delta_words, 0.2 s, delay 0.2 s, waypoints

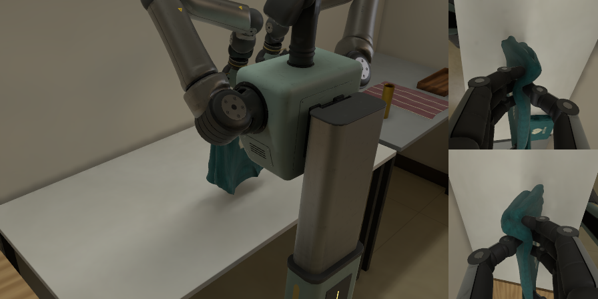R 146 659 1549, -15 98 13, 74 20 -64, 4, tips 0 -7 142, 23 7 145, 0 14 147, -23 7 145. L 28 661 1406, -15 98 13, -74 -20 64, 4, tips 0 8 142, 23 -7 145, 0 -14 147, -23 -8 145. Base. Camera 1064, 1 51 86, 100 -2 0

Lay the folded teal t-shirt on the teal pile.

R right 11 up 1 away 3 ccw 2 tipright 1 close 4t500511494i500496498m500490496r500496498 L right 16 near 2 ccw 2 tipright 1 close 4t500489494i500503498m500512496r500505498
